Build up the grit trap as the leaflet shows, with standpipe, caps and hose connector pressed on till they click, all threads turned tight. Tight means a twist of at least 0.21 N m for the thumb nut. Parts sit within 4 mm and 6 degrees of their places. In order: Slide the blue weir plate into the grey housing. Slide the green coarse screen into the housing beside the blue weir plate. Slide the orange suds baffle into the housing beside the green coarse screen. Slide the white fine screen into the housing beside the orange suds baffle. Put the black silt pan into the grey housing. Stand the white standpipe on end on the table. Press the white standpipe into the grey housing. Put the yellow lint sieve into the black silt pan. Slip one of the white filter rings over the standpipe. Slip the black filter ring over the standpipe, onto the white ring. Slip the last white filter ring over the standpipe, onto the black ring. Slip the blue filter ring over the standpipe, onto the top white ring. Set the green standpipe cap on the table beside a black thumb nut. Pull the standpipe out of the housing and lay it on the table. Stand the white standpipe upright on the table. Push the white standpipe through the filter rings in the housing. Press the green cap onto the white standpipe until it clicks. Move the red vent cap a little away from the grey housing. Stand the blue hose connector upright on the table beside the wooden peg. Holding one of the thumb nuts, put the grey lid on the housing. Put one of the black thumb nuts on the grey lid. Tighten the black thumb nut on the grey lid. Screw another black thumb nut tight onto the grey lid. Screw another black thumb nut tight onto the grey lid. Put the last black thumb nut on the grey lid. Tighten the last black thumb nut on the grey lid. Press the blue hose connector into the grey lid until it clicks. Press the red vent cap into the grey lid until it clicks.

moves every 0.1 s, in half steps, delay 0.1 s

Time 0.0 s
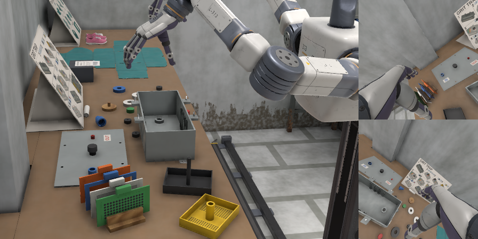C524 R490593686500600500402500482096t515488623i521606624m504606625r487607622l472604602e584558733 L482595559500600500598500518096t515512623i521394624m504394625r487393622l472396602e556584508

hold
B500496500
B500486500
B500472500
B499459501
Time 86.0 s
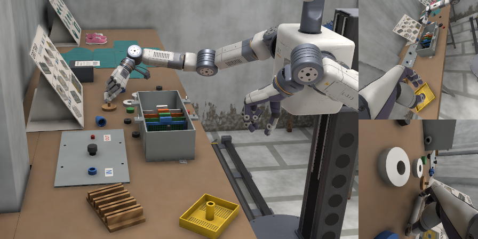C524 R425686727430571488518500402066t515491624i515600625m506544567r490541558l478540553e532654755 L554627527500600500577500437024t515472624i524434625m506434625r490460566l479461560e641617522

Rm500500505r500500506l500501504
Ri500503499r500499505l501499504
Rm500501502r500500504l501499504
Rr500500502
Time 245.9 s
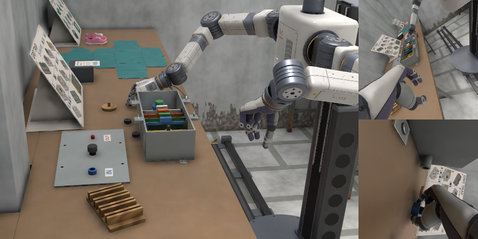C524 R453686714434559546443500418022t514522624i515572625m507545563r490543556l478542551e538617773 L554635527500600500544500410035t515478625i524429625m506428626r490460566l479461559e639600522

Rt501492500i500507500m500500506r500499503l501498505
Rm500500506r500498506l500499504
Rm500500506r500500504l500499503
Rr500500502l500500502
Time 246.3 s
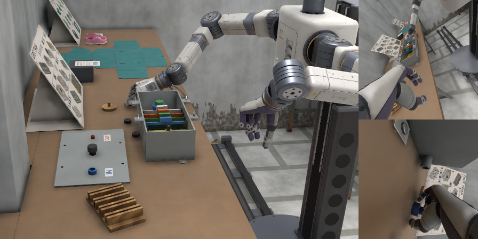C524 R453686714434559546443500418034t514513624i515580625m507544570r490541562l478540556e538617773 L554635527499600500544500410035t515478625i524429625m506428626r490460566l479461559e639600522

Rm499499504r500500502
Rr500500502l501500502
Rm500500501r500500502
Rr500500502l500500502
Rl500500501
Rl500500501
Rr500499501
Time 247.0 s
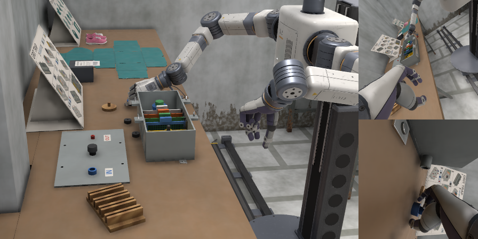C524 R453686714434559546443500418034t514513624i515580625m506543574r490540566l478540559e538617773 L554635527499600500544500410035t515478625i524429625m506428626r490460566l479461559e639600522

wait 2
R500480500
R500456497500498500500
R502436487496496495500
R504426470494492490500
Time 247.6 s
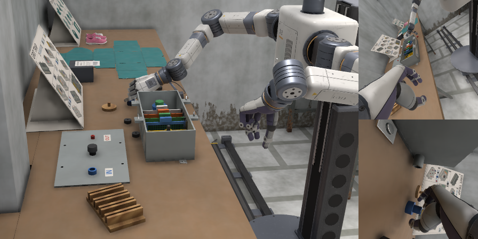C524 R454678713434560545444500417034t514513624i515580625m506543574r490540566l478540559e539613775 L554635527499600500544500410035t515478625i524429625m506428626r490460566l479461559e639600522

R504430446489484481500
R504442425485476473500e478446484
R505454414484474469500e467440471
R505456411484474466500
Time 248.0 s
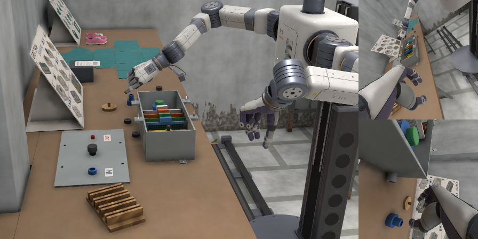C524 R455667701438572531455500411034t515513624i515580625m506543574r490540566l478540559e537605774 L554635527500600500544500410035t515478625i524429625m506428626r490460566l479461559e639600522

R505458411484472463500
R505460414487474464500e463460448
R504458410490474464500e463482445
R504462410491474462500e458496433
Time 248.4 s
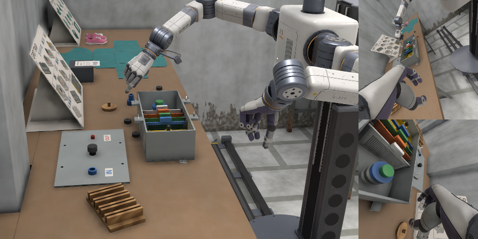C524 R456658681455588513474500404034t515513624i515580625m506543574r490540566l478540559e529593764 L555635527500600500544500410035t515478625i524429625m506428626r490460566l479461559e639600522

R504464407493472461500
R504468401494470460500
R506478400496470459500
R505486398497472460500
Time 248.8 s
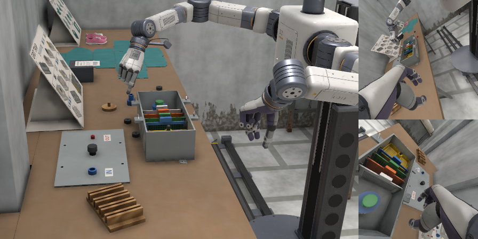C524 R458651657485599501498501400034t515513624i515580625m506543574r490540566l478540559e517596741 L554635527500600500544500410035t515478625i524429625m506428626r490460566l479461559e639600522

R504494410501474465500e472520366
R503498421502478469500e481516361
R502504438502482475500e494516373
R502514459501488483500e502516401
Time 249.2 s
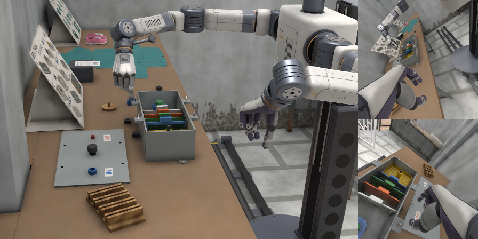C524 R460650639508600501515500401034t515513624i515580625m506543574r490540566l478540559e513600712 L554635527500600500543500410035t515478625i524429625m506428626r490460566l479461559e639599522

R499518480502494493500
R498510494
hold
R500500503500502500500
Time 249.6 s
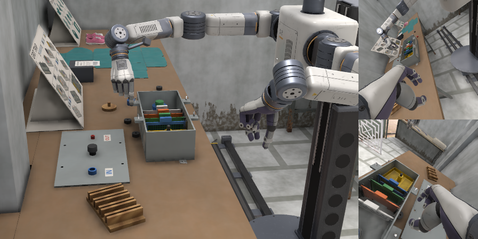C524 R460653637512599502518500402034t515513624i515580625m506543574r490540566l478540559e513602705 L554635527500600500544500410035t515478625i524429625m506428626r490460566l479461559e639600522

R500500500
hold
hold
hold
Rt500504500i500496500
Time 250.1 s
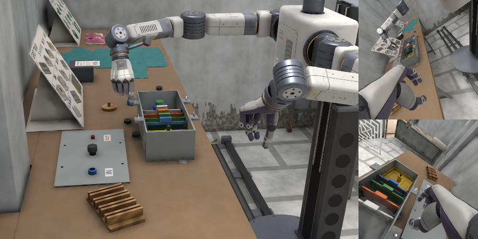C524 R460653637512599502517500401034t515513624i515580625m506543574r490540566l478540559e513602705 L554635527499600500544500410035t515478625i524429625m506428626r490460566l479461559e639600522

Rt501504500i501496500
Ri500497500
Rt500503500i500497500
Rt500501500i500500501
hold
Ri500501500
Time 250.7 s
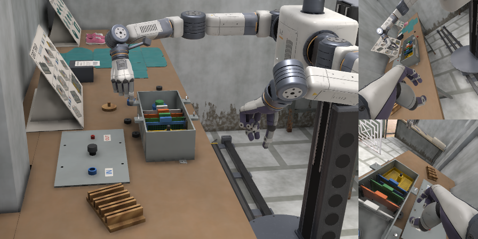C524 R460653637512599502517500401027t515517624i515576626m506543574r490540566l478540559e513602705 L554635527499600500544500410035t515478625i524429625m506428626r490460566l479461559e639600522

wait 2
R500518500
R500536500
R503554500
R504564499500498500500
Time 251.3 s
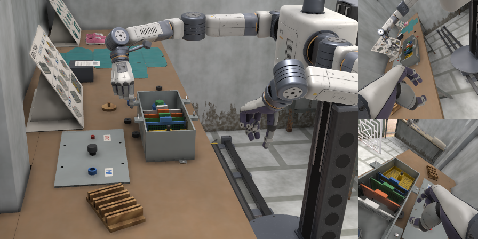C524 R460656637512599502517500401028t515517624i515576625m506543574r490540566l478540559e513604705 L555635527499600500544500410035t515478625i524429625m506428626r490460566l479461559e639600522

R504570502
R504570502
R504568502502500499500
R506562500
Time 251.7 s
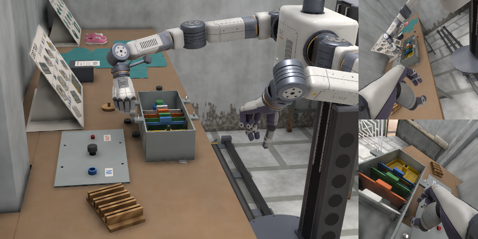C524 R461671637512599502518500402028t515517624i515576625m506543574r490540566l478540559e514612703 L554635527499600500544500410035t515478625i524429625m506428626r490460566l479461559e639600522

R508554501e503520492
R510544502e502516506
R510532502e502514511
R507524502
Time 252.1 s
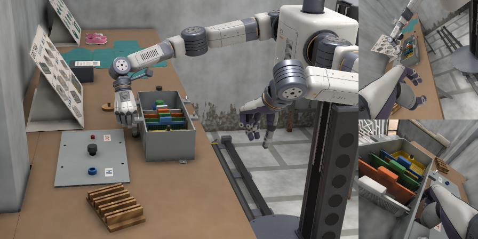C524 R463682637512599503518500402028t515517624i515576625m506543574r490540566l478540559e515617701 L554635527499600500543500410035t515478625i524429625m506428626r490460566l479461559e639600522

R503512500
hold
hold
hold
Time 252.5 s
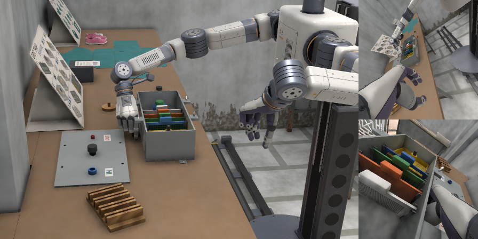C524 R464686638512599503518500402028t515517624i515576625m506543574r490540566l478540559e516619702 L554635527499600500544500410035t515478625i524429625m506428626r490460566l479461559e639600522

Rt500505500i500495500
hold
Rt500505500i500495500
Rt500504500i500495500
Rt500504500i500495500
